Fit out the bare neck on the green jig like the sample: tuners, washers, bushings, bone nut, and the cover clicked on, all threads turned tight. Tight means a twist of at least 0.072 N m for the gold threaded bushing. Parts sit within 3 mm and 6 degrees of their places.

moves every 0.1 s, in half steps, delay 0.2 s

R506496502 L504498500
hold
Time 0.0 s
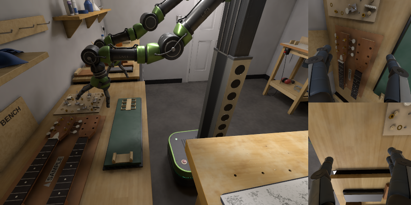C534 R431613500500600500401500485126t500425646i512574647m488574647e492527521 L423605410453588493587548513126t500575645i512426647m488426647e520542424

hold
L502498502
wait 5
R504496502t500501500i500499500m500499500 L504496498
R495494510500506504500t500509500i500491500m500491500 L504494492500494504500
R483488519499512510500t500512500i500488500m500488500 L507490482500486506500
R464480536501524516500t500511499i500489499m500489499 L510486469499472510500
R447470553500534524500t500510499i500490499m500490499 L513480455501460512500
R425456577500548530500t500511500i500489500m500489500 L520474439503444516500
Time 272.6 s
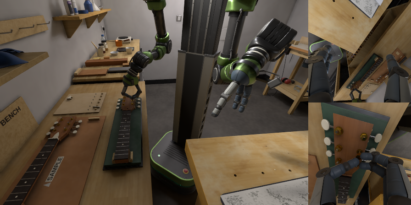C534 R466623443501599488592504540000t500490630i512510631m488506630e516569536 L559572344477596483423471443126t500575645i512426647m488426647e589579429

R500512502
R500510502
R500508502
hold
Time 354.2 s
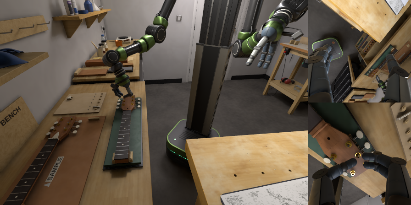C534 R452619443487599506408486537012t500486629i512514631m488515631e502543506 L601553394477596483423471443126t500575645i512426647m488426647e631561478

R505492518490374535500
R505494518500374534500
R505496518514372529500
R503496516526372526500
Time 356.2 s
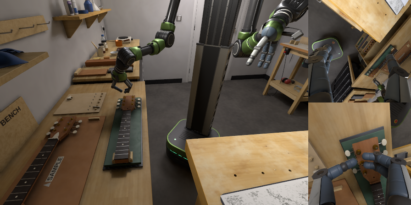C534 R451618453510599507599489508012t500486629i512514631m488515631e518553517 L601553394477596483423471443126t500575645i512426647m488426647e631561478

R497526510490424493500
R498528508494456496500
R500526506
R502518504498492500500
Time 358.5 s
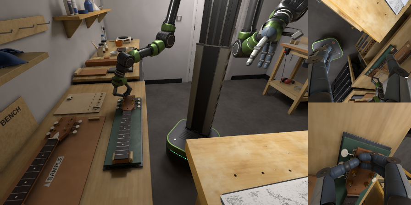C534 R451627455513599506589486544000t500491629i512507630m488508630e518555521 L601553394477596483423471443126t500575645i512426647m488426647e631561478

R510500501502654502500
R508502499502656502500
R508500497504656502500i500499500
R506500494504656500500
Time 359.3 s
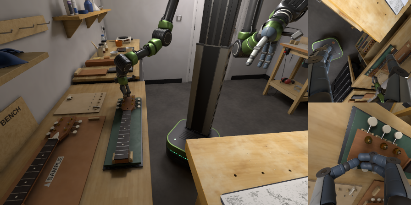C534 R453627454506599486543485411000t500491629i512505629m488509630e511549510 L601553394477596483423471443126t500575645i512426647m488426647e631561478

R498500494502654498500
R496500496502654498500
R494500496500656498500t500506496i500499499m500495498
R492500498500656498500
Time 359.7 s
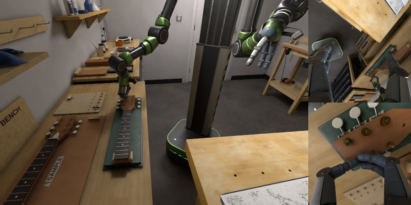C534 R453627452492599487453485413000t500491629i512504629m488509630e504543505 L601553394477596483423471443126t500575645i512426647m488426647e631561478

R492500499498656498500
R492500501498656498500
R492500503498656498500
R492500505498656498500
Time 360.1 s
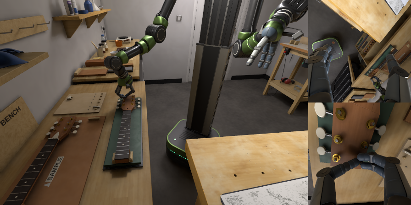C534 R452627452485599497404485477000t500492629i512504628m488509630e502544508 L601553393477596483423471443126t500575645i512426647m488426647e631561478

R494500508498656498500
R493500510498656498500
R495500510498656498500
R497500512496658500500
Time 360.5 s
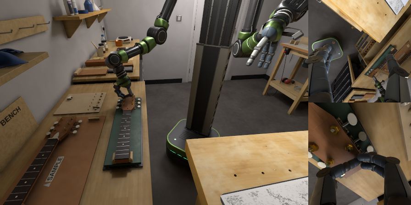C534 R450627452487599508413485547000t500492629i512504628m488509630e505547512 L601553393477596483423471443126t500575645i512426647m488426647e631561478

R499502512498656500500
R501502512498654502500
R503502510498648502500
R503502508498628502500
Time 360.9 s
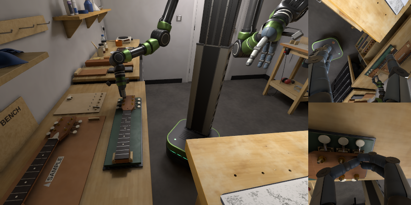C534 R450627453497599515478485596000t500492629i512504628m488509630e511552519 L601553393477596483423471443126t500575645i512426647m488426647e631561478

R506500506498602502500t500505498m500496498
R504500504498564502500t500502499m500498499
R504500504498528502500t500499500i500501500m500501500
R502500502500482502500t500498500i500502500m500502500
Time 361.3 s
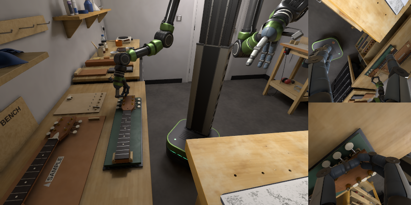C534 R450627454508599513548485587000t500492629i512504628m488509630e516554521 L601553393477596483423471443126t500575645i512426647m488426647e631561478

R502498500500440502500t500496500i500504500m500504500
R500498498500400500500t500495500i500505500m500505500
R500498494500372500500m500503500
R499498492498356500500t500497500
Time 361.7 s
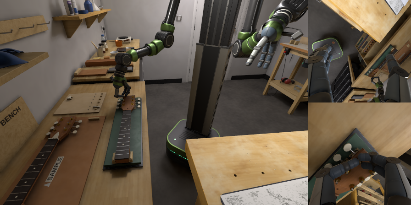C534 R450627455506599513544485589003t500489629i512506628m488511630e516554522 L601553394477596483423471443126t500575645i512426647m488426647e631561478

R501498492498348500500t500499500
R501496490496346500500
R504496492496344498500i500503501
R506496492498344498500
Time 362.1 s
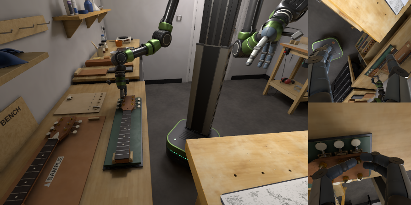C534 R450627454497599515480485597009t500485629i512509628m488514630e512552519 L601553393477596483423471443126t500575645i512426647m488426647e631561478

R508498495498344498500i500503501
R508498497500344498500i500502501
R510498499500346498500i500502501
R510496501500346498500t500500501
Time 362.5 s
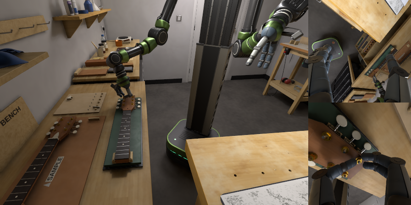C534 R450627453487599507414485549010t500485629i512512629m488514630e505547513 L601553393477596483423471443126t500575645i512426647m488426647e631561478

R512496503500346498500i500501501
R512496505500344498500
R512498507500344498500
R509498509502344498500
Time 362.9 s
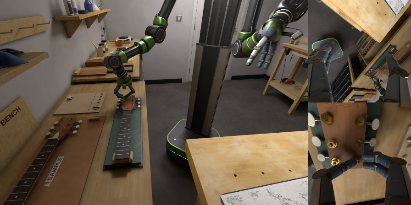C534 R451627452486599495406485468011t500485629i512514630m488514630e502543507 L601553393477596483423471443126t500575645i512426647m488426647e631561478

R507498510502346500500
R505498510502346500500
R503498510502346500500
R501498512502344500500
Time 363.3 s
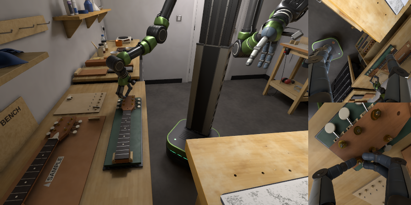C534 R453627453496599486472485405011t500485630i512514631m488514630e506545506 L601553393477596483423471443126t500575645i512426647m488426647e631561478

R499498512500344502500
R497498512500344502500
R495498510500344502500
R494498508502344502500
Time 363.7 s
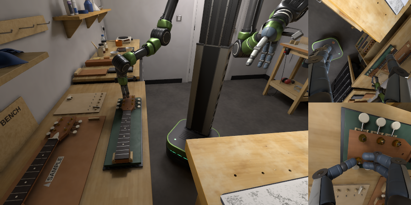C534 R453627454507599487544485411011t500485630i512514631m488514630e511549510 L601553393477596483423471443126t500575645i512426647m488426647e631561478

R492498507500346502500
R492498505500348502500
R492498503498354502500
R492500501498374504500
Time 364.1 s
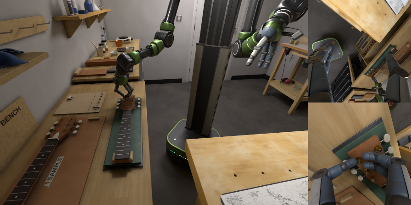C534 R452627455515599498598484484011t500485630i512514631m488514630e517554518 L601553393477596483423471443126t500575645i512426647m488426647e631561478

R492502501498402504500t500505500i500496500m500496501
R494500502498438504500i500495500
R498500502t500505500i500495500m500495500
Rt500499500i500495500m500499500
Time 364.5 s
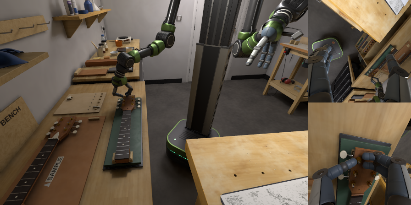C534 R451627455513599507589485544010t500486630i512513631m488513630e518555521 L601553393477596483423471443126t500575645i512426647m488426647e631561478

R502500502500504500500i500495500
R504500502500534498500t500502499i500500499m500498499
R506500502500568498500t500506497i500499498m500496498
R508500502500604500500
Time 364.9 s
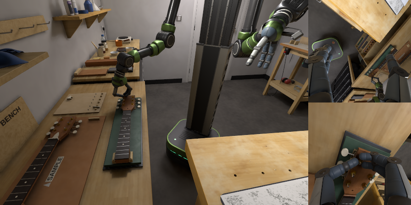C534 R451627455511599507582486555003t500488630i512507631m488511631e518555522 L601553393477596483423471443126t500575645i512426647m488426647e631561478

R508498502502630500500
R508498502502646500500m500495497
R508498501502644502500t500506497i500499500
R506498500502608502500m500494497
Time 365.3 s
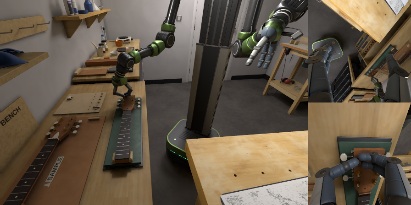C534 R452627455515599500599485504002t500490629i512506629m488511631e517554519 L601553394477596483423471443126t500575645i512426647m488426647e631561478

hold
R502498502502526502500t500507496i500498499m500493496
Rt500505497i500500499m500494497
Rt500503499i500501501m500496498
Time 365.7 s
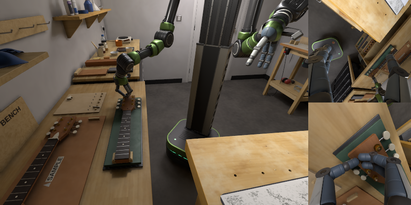C534 R453627455513599493586485451001t500490629i512505629m488511631e515552515 L601553393477596483423471443126t500575645i512426647m488426647e631561478

Ri500502501
hold
R502500500500526500500m500495497
R504500498500570498500
R506500496500614500500
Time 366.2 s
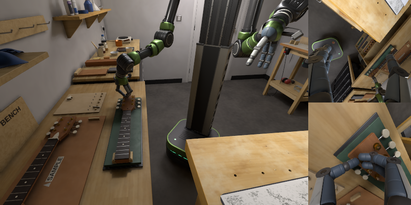C534 R452627455512599493585486449001t500490630i512506629m488511632e515552515 L601553393477596483423471443126t500575645i512426647m488426647e631561478

R506500494500640500500t500504498
R504500494500650500500i500499500m500494497
R502500494502654500500t500505497i500498499m500494496
R500500494502654498500m500493496
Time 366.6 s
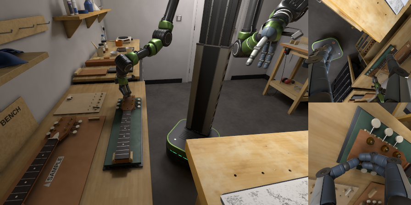C534 R453627454506599487543485411001t500490629i512507629m488511632e511548509 L601553394477596483423471443126t500575645i512426647m488426647e631561478

R498500494502654498500t500506497i500498499
R496500496500654498500t500506496m500492496
R496500496500654498500
R494498498500656498500
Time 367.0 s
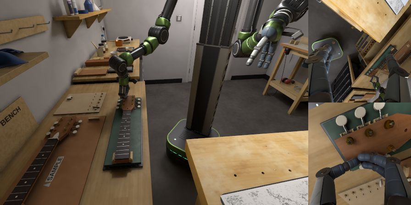C534 R453627453496599486472485405001t500490629i512505629m488511631e506544506 L601553393477596483423471443126t500575645i512426647m488426647e631561478

R494498500500656498500
R492498501500656498500
R492500501498656498500
R492500503498656498500
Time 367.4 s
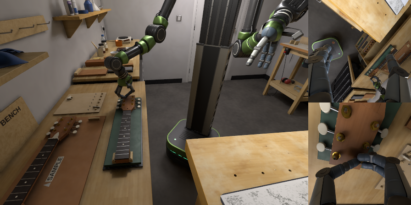C534 R452627452486599494411485457000t500490629i512504628m488512631e502543506 L601553393477596483423471443126t500575645i512426647m488426647e631561478

R494500506498656498500
R494498508498656500500
R496500508498656500500
R497500510498656500500
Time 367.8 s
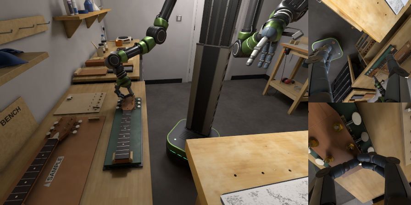C534 R450627452488599508413485548000t500490629i512504628m488511631e505547513 L601553393477596483423471443126t500575645i512426647m488426647e631561478

R499500510498656500500
R501500512498654502500
R501500510498652502500
R503500510498638504500
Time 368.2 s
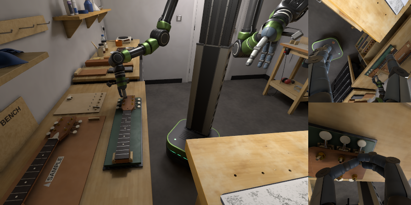C534 R450627453496599515468485594000t500491629i512504628m488512632e510551518 L601553393477596483423471443126t500575645i512426647m488426647e631561478

R504500506498616504500
R504500504498582504500t500503499m500496498
Rt500499500m500499500
R502498502498504502500t500498500i500502500m500502500
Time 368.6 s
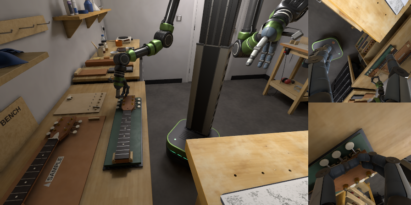C534 R450627455507599514542485589000t500490629i512504628m488511632e516554521 L601553393477596483423471443126t500575645i512426647m488426647e631561478

R500496500500462502500t500497500i500503500m500504500
R500494498500420500500t500496500i500505500m500505500
R498496496500386500500m500503500
R498496494498362500500
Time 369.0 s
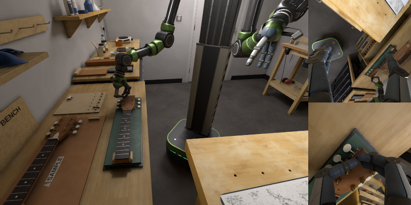C534 R450627455507599512549486586005t500488629i512506628m488514632e516554522 L601553394477596483423471443126t500575645i512426647m488426647e631561478

R499498492498350500500i500504501
R501496490496346500500i500504501m500499499
R504498492496344500500i500504501
R504496492496344498500i500503501
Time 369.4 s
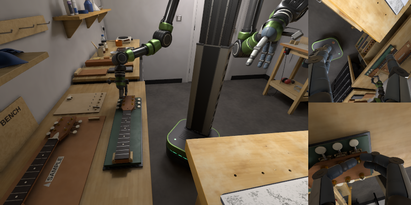C534 R450627454497599515480485597010t500486629i512510629m488516632e511552518 L601553393477596483423471443126t500575645i512426647m488426647e631561478

R506498494498344498500
R508496497500346498500i500501501m500499500
R510498499500346498500
R512498499500346498500
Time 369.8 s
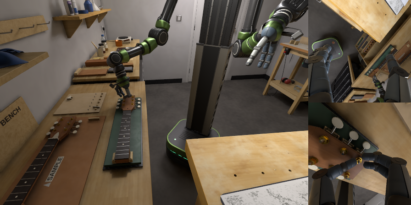C534 R450627453488599508419485557012t500485629i512514630m488515631e506548514 L601553393477596483423471443126t500575645i512426647m488426647e631561478

R512498501500344498500
R512496503500344498500
R512496507500344498500
R510496507500346498500
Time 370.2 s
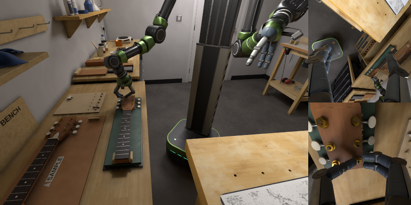C534 R451627452486599497404485478011t500485629i512514630m488514631e502543508 L601553393477596483423471443126t500575645i512426647m488426647e631561478

R507498508502346500500
R505498510502346500500
R503498510502344500500
R503498512502344500500
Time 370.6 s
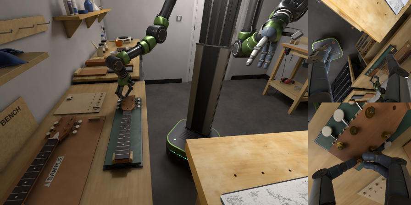C534 R452627452493599487453485413011t500485629i512514630m488514631e504544505 L601553393477596483423471443126t500575645i512426647m488426647e631561478

R501498512502344500500
R499498512500344502500
R497498510500344502500
R495498510500344502500
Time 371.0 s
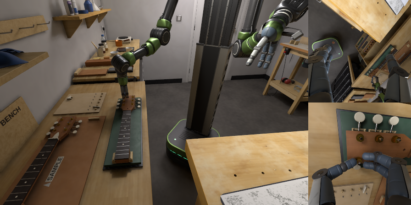C534 R453627453506599486534485407011t500485629i512514630m488514631e510548509 L601553393477596483423471443126t500575645i512426647m488426647e631561478

R494498508500344502500
R492498505500346502500
R492498503500350502500
R492500503498364504500
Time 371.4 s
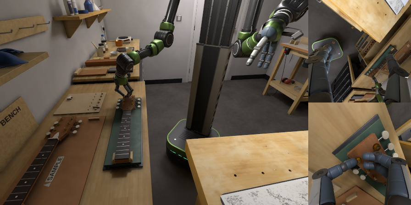C534 R452627455515599496595484475011t500485629i512514630m488514631e517553518 L601553393477596483423471443126t500575645i512426647m488426647e631561478

R492502501498388504500
R494504502498420504500t500504501i500495501m500495500
hold
Rt500505500i500495500m500495500
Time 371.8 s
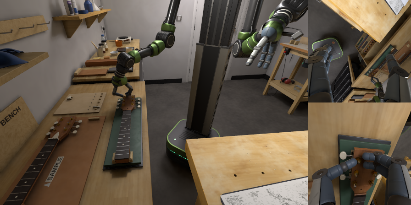C534 R452627455514599506591485538011t500485629i512514630m488514631e518555521 L601553393477596483423471443126t500575645i512426647m488426647e631561478

Rt500505500i500494500m500495500
R502498502500516500500t500501499i500499499m500499499
R504500504500548498500t500502498i500499498m500496497
R506500504500586498500t500505496i500498497m500494495
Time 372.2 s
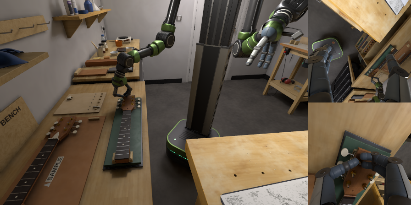C534 R451627455511599508582486555002t500490630i512507631m488511632e518555522 L601553393477596483423471443126t500575645i512426647m488426647e631561478

R508500504500618500500t500504498i500498499m500495497
R508500502502640500500t500503498i500499500m500496497
R510500501502650502500t500504498m500495497
R508500499502654502500i500499500
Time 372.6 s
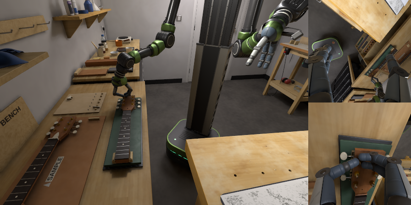C534 R452627455515599502598485514001t500490629i512506629m488510631e518554519 L601553393477596483423471443126t500575645i512426647m488426647e631561478

R508498499502656502500t500505497i500498499m500494496
R506498496502656500500t500506497
R506498496502656500500
R504498494502654500500m500493496
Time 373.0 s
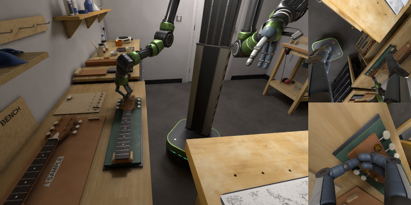C534 R453627455512599491582485445000t500490629i512505629m488510631e515552515 L601553394477596483423471443126t500575645i512426647m488426647e631561478

R502498494504654498500
R500498494502654498500m500492496
R500498494502654498500
R498498496502654498500
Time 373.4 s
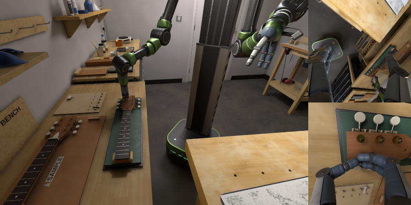C534 R453627453500599485503485401000t500491629i512504628m488511631e507545507 L601553394477596483423471443126t500575645i512426647m488426647e631561478

R496498496500654498500
R496498498500656496500
R494498500500656498500
R494498500498656498500
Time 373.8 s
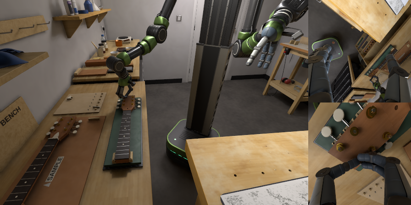C534 R452627452490599489436485425000t500491629i512504628m488511631e503543505 L601553393477596483423471443126t500575645i512426647m488426647e631561478

R494498502498656498500
R494498502498630498500
R498498504498586496500
hold
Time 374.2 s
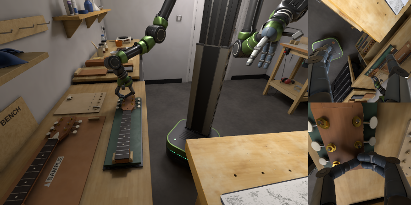C534 R451627452485599502401485508000t500491629i512504628m488511632e503545510 L601553393477596483423471443126t500575645i512426647m488426647e631561478

hold
hold
Rt500505498i500499500m500491494
R502500502498508502500
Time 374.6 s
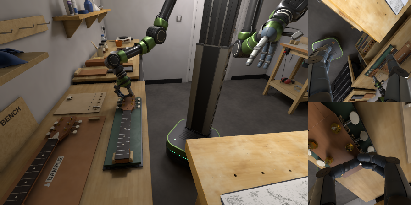C534 R451627452488599505407487534000t500491629i512504628m488511632e503546511 L601553393477596483423471443126t500575645i512426647m488426647e631561478

R498500504500546502500
R496500506500592502500
R496500508500630500500
R495500510500648500500
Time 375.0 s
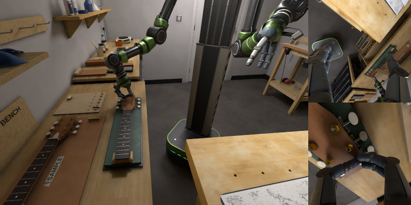C534 R451627452488599507412486545000t500491629i512503628m488511632e505547513 L601553393477596483423471443126t500575645i512426647m488426647e631561479

R497500510498654500500
R497500510498654500500
R499500510498652502500
R501500510498648502500
